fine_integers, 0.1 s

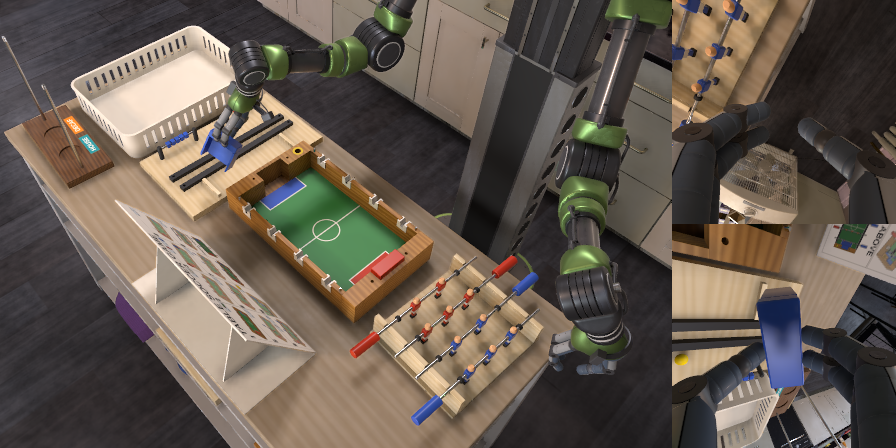R 638 -395 1069, 50 -15 -85, 83 37 42, 28, tips 0 -23 145, 12 21 147, -12 22 146. L 537 523 1071, -1 -10 -100, -41 91 -9, 23, tips 0 21 145, 12 -20 147, -12 -20 147. Base. Camera 1171 553 2056, -43 -45 -78, -73 68 1
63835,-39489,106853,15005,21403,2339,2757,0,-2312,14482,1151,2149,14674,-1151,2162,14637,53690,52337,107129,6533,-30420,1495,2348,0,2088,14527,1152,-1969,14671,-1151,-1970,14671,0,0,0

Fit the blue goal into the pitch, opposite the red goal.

61825,-37744,106723,11596,24789,1127,1263,0,-1537,14255,1152,1456,14479,-1151,1470,14447,53693,52323,107139,6533,-30418,1514,2373,0,2067,14590,1151,-2004,14681,-1152,-2004,14681,-6,4,2
